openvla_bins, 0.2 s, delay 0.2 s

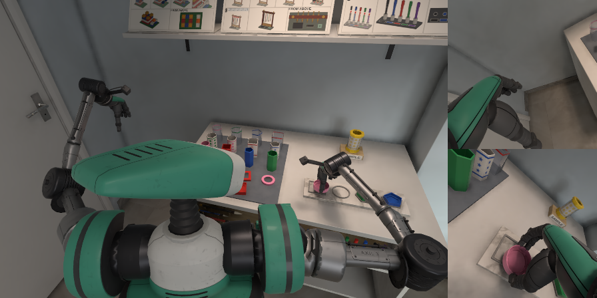R 391 139 1000, 4 81 59, 31 -57 76, 52, tips 15 12 124, 24 79 125, 6 79 125, -10 41 57, -22 41 52. L -415 -114 1033, 5 81 59, 1 59 -81, 96, tips 15 12 123, 21 -106 124, 4 -106 125, -13 -107 122, -28 -104 102. Base. Camera 784, -5 -81 -59

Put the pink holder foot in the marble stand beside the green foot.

147 132 130 128 128 128 98 128 128 128 128 128 128 128 128 128 128 129 127 128 128 128 128 128 128 128 128 128 255 128 128 128 128 128 128 128 128 128 128 128 128 128 128 128 128 128 128
